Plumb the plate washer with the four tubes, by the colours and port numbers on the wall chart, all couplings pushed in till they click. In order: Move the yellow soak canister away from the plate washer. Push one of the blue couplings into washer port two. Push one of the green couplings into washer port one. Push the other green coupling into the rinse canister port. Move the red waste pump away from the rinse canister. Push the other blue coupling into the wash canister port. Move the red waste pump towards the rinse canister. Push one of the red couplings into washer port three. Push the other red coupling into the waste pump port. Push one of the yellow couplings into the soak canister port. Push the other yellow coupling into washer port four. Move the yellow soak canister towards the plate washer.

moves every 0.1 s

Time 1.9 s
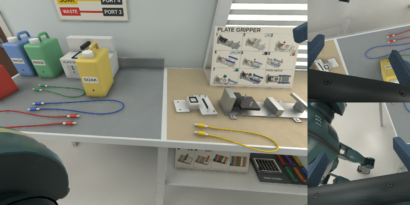C538 R547511290416555502507507599110e621534243 L457496304500600500412500547110e405478263 E528538

hold
R500498500 L500498500
R500494500e500494500 L500494500e500494500
R500488500e500487500 L500488500e500487500
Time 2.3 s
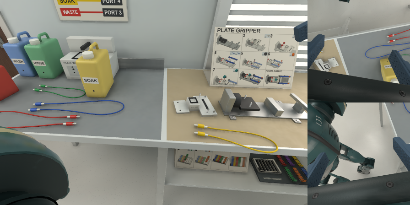C538 R547511290416554502507508599110e620535243 L457496304500600500412500547110e406479263 E528538

R500482500e500482500 L500482500e500482500
R500477500e499478501 L500477500e501479500
R500474500e499476502 L500474500e502477500
R500477500e499477501 L500477500e501478500
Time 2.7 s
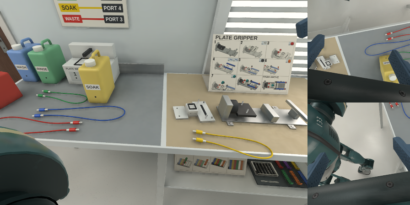C538 R547509290416554502507508599110e620534244 L457494304500600500412500547110e406479263 E528538

R500480500e500479500 L500480500e500480500
R500480500e500480500 L500480500e500480500
R500480500e500480500 L500479500e500480500
R500481500e500481500 L500481500e499480500
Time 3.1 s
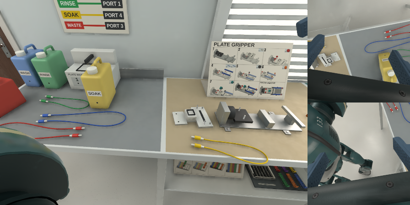C538 R547509290416555502507508599110e620534244 L457494303500600500412500547110e406479263 E528538

R500479500e500479500 L500480500e500480500
R500480500e500480500 L500480500e500480500
R500482500e500481500 L500481500e500480500
R500481500e500480500 L500480500e500480500
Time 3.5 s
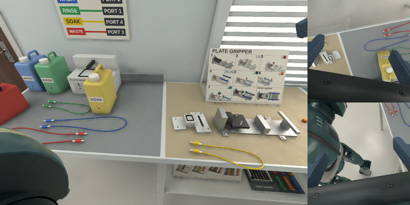C538 R547510290416555502507508599110e620534244 L457494303500600500412500547110e406479263 E528538

R500480500e500480500 L500480500e500480501
R500479500e500480500 L500480500e500480501
R500480500e500480500 L500481500e500480500
R500482500e501481499 L500482500e499481500
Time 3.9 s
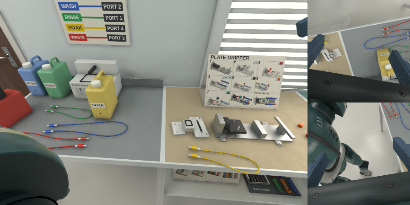C538 R547510290416555502507507599110e620534244 L457494303500600500412500547110e406479263 E528538

R500487500e502484498 L500487500e497482499
R500493500 L500493500e498489499
hold
hold
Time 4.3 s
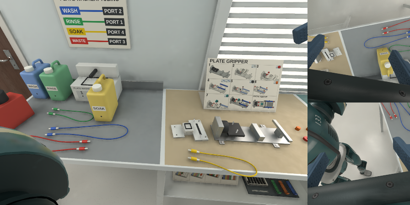C538 R547511290416555502507508599110e621534243 L457496304500600500412500547110e405478263 E528538

hold
hold
hold
E508496
E530486
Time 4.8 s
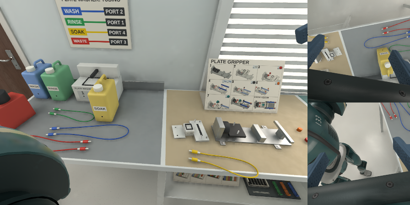C538 R548511289416555503509508599110e621534241 L459496304500600500413500549110e406478264 E529538

E554474
E566468
E554473
hold
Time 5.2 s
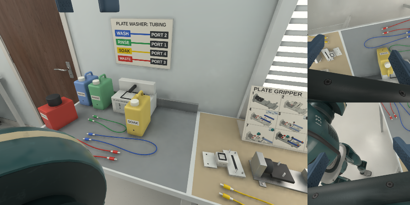C531 R561514275420555524533507594110e620537210 L478499311500600500427500569110e417481285 E543531

hold
hold
hold
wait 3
B501501501
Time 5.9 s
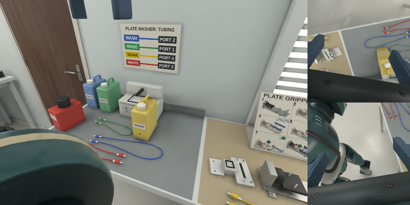C530 R562514273420555526535508593110e619537207 L480499311500600500429500571110e419481287 E545530

B502504504
B503509508
B505514512
B507518516
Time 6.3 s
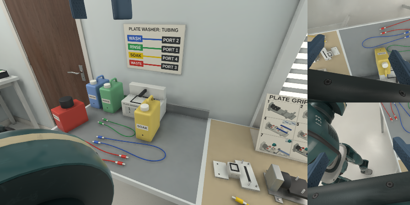C530 R562514273420554526535507593110e619537207 L480499311500600501429500571110e419481288 E545530

B509522519
B511526522
B512529525
B512532528
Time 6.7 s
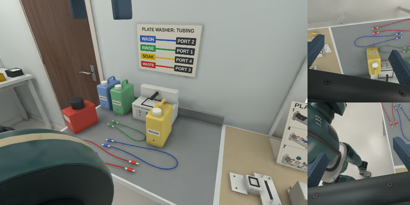C530 R562514273420554526535507593110e619537210 L480499311500600501429500571110e417481288 E545530

B513534530
R499500500 B513535532
B514537533
B514538533
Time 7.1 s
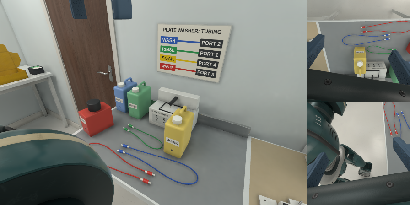C530 R562514273420554526535507593110e619537207 L480499311500600501429500571110e419481287 E545530

B515538533
B514537533
B514536532
B513534530
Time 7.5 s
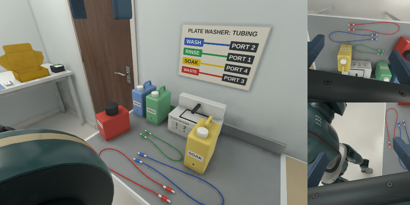C530 R562514273420555526535508593110e619537207 L480499311500600500429500571110e419481287 E545530

B513532528
B512530526
B511527524
B509524521
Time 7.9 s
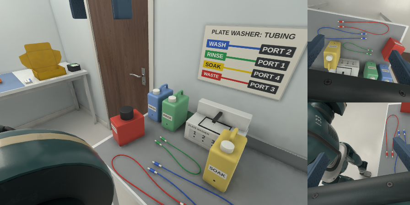C530 R562514273420555526535508593110e619537206 L480499311500600500429500571110e419481287 E545530

B508520518
B506516514
B504511510
B503506506
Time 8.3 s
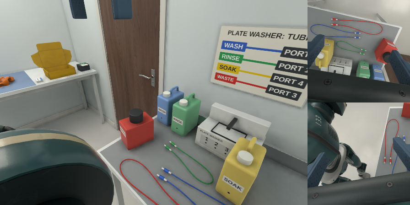C530 R562514273420555526535508593110e619537206 L480499311500600500429500571110e419481287 E545530

hold
hold
hold
hold
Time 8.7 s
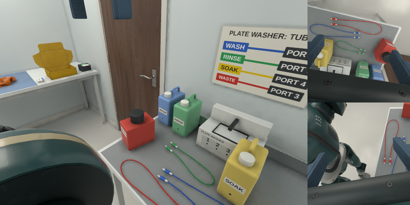C530 R562514273420554526535508593110e619537207 L480499311500600500429500571110e419481287 E545530

hold
hold
hold
R500500500500500500460
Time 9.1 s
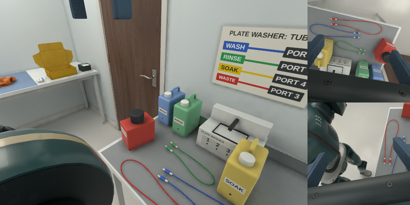C530 R562514273420554526535508593109e619537207 L480499311500600500429500571110e419481287 E545530

R500500501501501502460
R499500502502503504460
R499501504503505508460
R498503507504507511465
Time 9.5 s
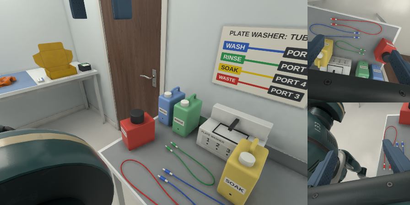C530 R562514274418548531539507592078e620540204 L480499311500600500429500571110e419481287 E545530

R497506511506509513500
R497509515507510515500
R496512518507510515500
R496515522508511514500
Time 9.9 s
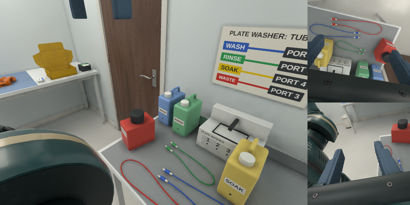C530 R560519281416524549552508585052e620551199 L480499311500600500429500571110e419481287 E545530

R496520526508512513500
R496523529508512512500
R496526531509513511500
R496529534509514510500
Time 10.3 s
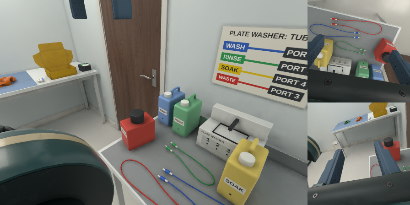C530 R558530295425503566566508575052e618565196 L480499311500600500429500571110e419481287 E545530

R497533536508515509500
R498535537508515508500
R499538538507516507500
R500540538506517506500
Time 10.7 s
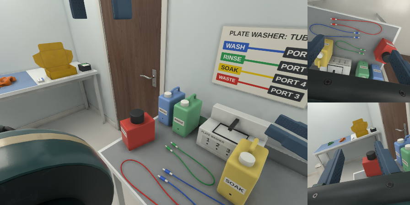C530 R558546311443486581581509559052e613578199 L480499311500600500429500571110e419481287 E545530

R502541537505518505500
R503541535505517503500e503488518
R505538531503518501500e509473523
R509536526499519500500e506474525
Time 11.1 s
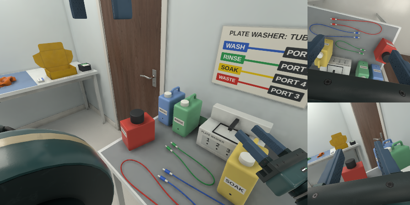C530 R559562325466479592593509536052e612575207 L480499311500600501429500571110e419481287 E545530

R513533521495520498500e503479523
R510525515493518498500e501482521
R509519510491517498500e500481520
R508514506490517497500
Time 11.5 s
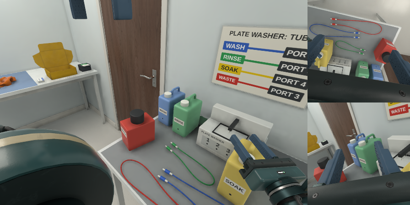C530 R563573331492490599599509509052e613568216 L480499311500600500429500571110e419481287 E545530

R507511503489516498500
R506509502488515499500
R506508502487515499500
R506507501487515500500
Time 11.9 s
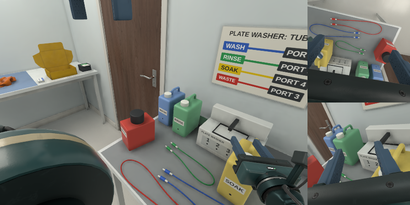C530 R566577332515508599599506485052e611561225 L480499311500600500429500571110e419481287 E545530

R505506499487515501500
R505505498488515502500
R505504499488515502500
R505505499487515503500
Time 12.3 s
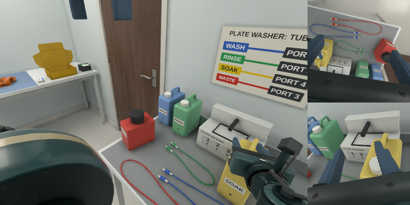C530 R568579331536527589592504462052e607557234 L480499311500600501429500571110e419481287 E545530

R504504498488514504500
R504504498488514505500
R503504498488514505500
R503504498489514506500e485491519
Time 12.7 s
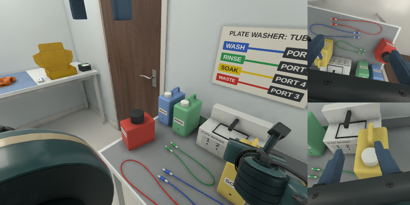C530 R570581330550545574582502443052e602555242 L480499311500600501429500571110e419481287 E545530

R503504498490514506500e487491516
R503503498491512505500e488496513
R502503499494508504500
R501503500497505503500
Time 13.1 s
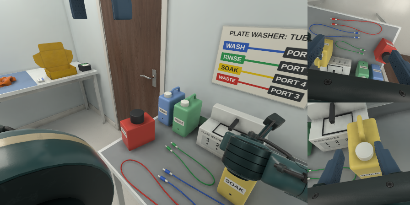C530 R571582329557556560572500431052e597553247 L480499311500600500429500571110e419481287 E545530

R501501500
R500500500499500500500
hold
R500500500500500500500
R501500501
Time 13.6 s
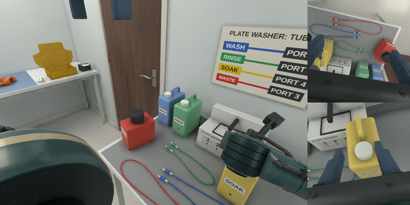C530 R571583329557558558571500430052e596553248 L480499311500600500429500571110e419481287 E545530

R504502503
R508505507
R513510513
R518513518
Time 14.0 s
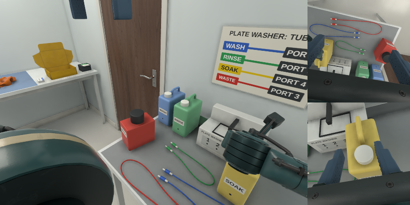C530 R573584332557558558571500430052e596554248 L480499311500600500429500571110e419481287 E545530

R520515519
R519515519
R516514517
R514513515
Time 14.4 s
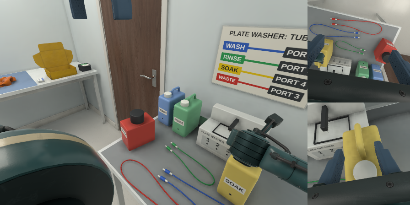C530 R583591341557558558571500430052e595556248 L480499311500600500429500571110e419481287 E545530

R513513514
R512512512
R509509509
R506506506
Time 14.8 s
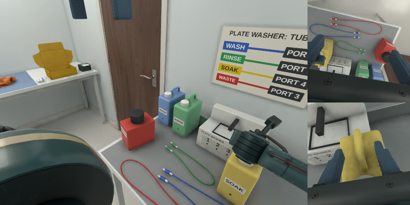C530 R588596346557558558571500430052e594558249 L480499311500600500429500571110e419481287 E545530

hold
hold
hold
R500500500500500500460
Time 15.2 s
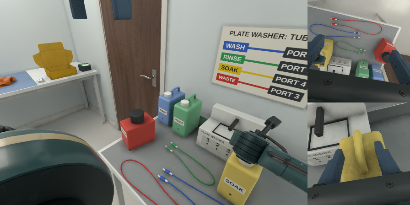C530 R589597346557558558571500430052e594559249 L480499311500600500429500571110e419481287 E545530

R500500500500500500460
R500500500500500500460
R500500500500500500461
hold
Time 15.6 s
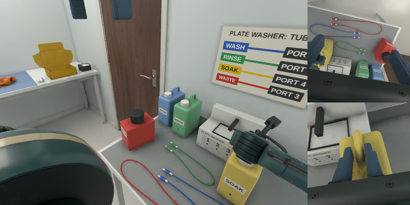C530 R589597346557558558571500430016e594559249 L480499311500600500429500571110e419481287 E545530

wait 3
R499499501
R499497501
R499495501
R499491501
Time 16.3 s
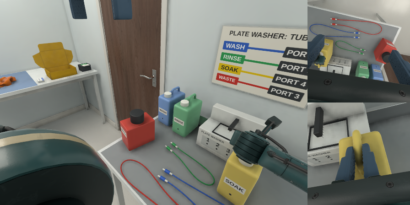C530 R589597346557558558571500430014e593559249 L480499311500600500429500571110e419481287 E545530

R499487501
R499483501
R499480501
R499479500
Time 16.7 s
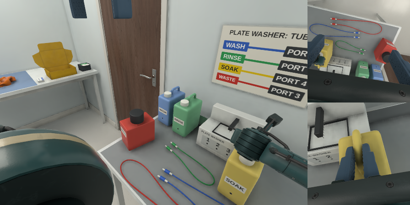C530 R589594347557558558571500430015e593557249 L480499311500600500429500571110e418481287 E545530

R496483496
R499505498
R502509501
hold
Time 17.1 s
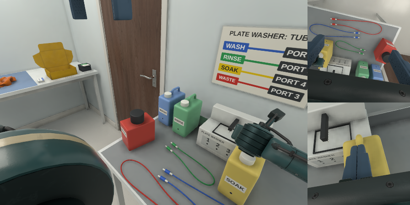C530 R589591347557557559571500430000e594556249 L480499311500600500429500571110e419481287 E545530

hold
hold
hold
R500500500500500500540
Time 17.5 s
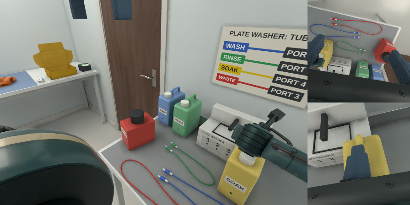C530 R589591347557557558571500430000e594556249 L480499311500600500429500571110e419481287 E545530

R500500500500500500540
R500500500500500500540
R500500500500500500534
hold
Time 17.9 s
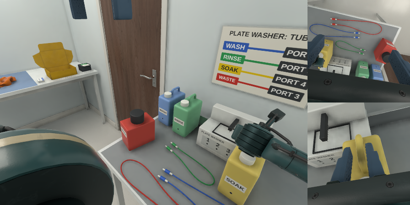C530 R589591347557557559571500430024e594556249 L480499311500600500429500571110e419481287 E545530

hold
hold
hold
hold
R501502501
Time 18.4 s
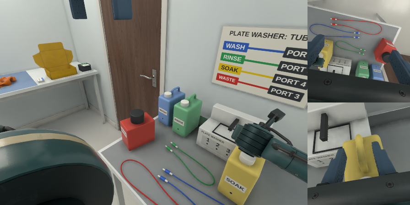C530 R589591347557557559571500430044e594556249 L480499311500600500429500571110e419481287 E545530

R501504501
R502508501
R503512502
R503514503
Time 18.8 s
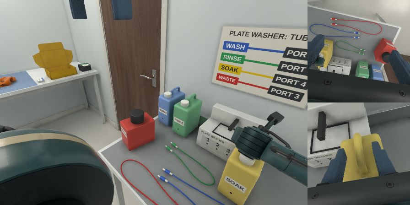C530 R590595347557557558571500430044e594558249 L480499311500600500429500571110e419481287 E545530

R503513503
R502510502
R502506501
R501503500
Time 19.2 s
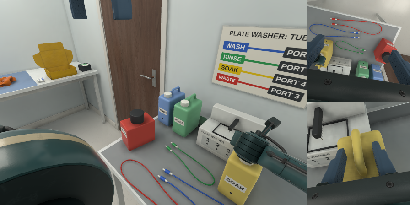C530 R591599348557557559572500430044e593560249 L480499311500600500429500571110e419481287 E545530

hold
hold
R500500500500500500460
R501500500500500500460
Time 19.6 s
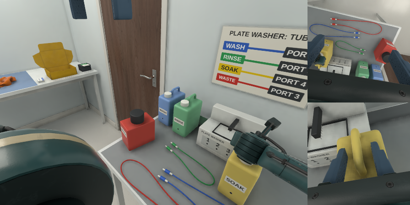C530 R591599348557557559572500430036e593560249 L480499311500600500429500571110e419481287 E545530

R501500500500500500460
R500500500
hold
hold
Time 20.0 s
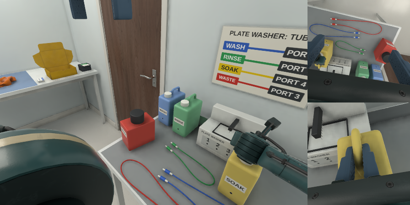C530 R591599348557557559572500430014e593560249 L480499311500600500429500571110e419481287 E545530

hold
R501499499
R501497499
R501494499
R501490499
R501486499
R500482500
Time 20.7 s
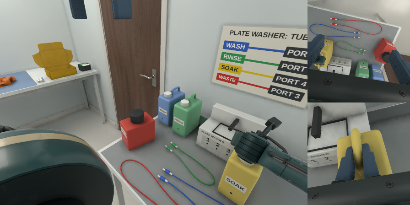C530 R590599348557558558572500430014e593559249 L480499311500600500429500571110e418481287 E545530

R500480500
R498480500
R495480497501500500500
hold
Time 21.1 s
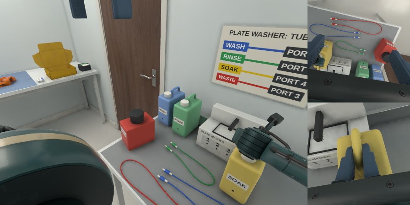C530 R591596348557558558571500430014e593558249 L480499311500600500429500571110e418481287 E545530

hold
hold
hold
hold
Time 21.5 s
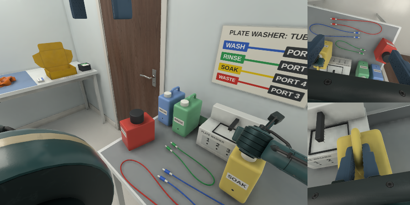C530 R590595348557558558571500430014e593557249 L480499311500600500429500571110e418481287 E545530

hold
R498488498
R497486498
hold
hold
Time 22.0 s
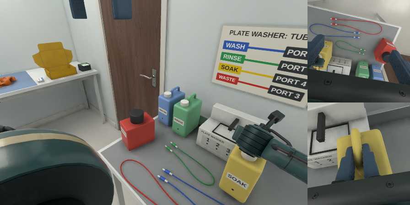C530 R590594348557558558571500430014e593557249 L480499311500600500429500571110e418481287 E545530

hold
R501490496
R504489492
R510489486
R514489481
